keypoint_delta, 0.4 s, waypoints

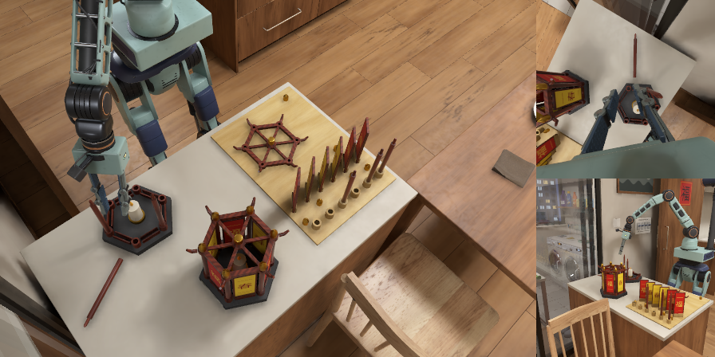R -315 931 490, -2 96 -28, -100 0 6, 34. Base. Camera 1190, 4 85 52, 100 -4 0

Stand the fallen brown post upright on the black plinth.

R500500500 B499468500
